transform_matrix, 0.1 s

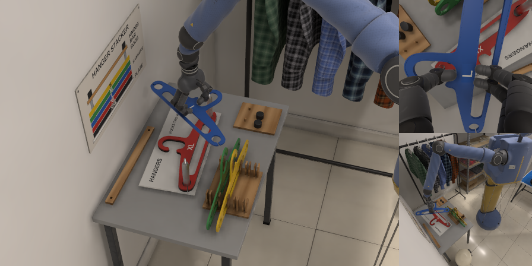R 156 -1021 959, -4 1 -100, 100 -8 -4, 35, tips 0 -29 159, 15 28 160, -15 28 160. Base. Camera 1211 302 2504, -45 -55 -71, -75 66 -3
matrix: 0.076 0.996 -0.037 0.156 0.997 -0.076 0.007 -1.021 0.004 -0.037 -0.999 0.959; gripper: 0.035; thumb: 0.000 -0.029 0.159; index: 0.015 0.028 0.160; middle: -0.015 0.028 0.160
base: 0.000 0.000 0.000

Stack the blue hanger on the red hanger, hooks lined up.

matrix: -0.234 0.971 -0.041 0.151 0.972 0.235 0.007 -1.010 0.016 -0.038 -0.999 0.958; gripper: 0.020; thumb: 0.000 -0.024 0.156; index: 0.015 0.023 0.158; middle: -0.015 0.023 0.158
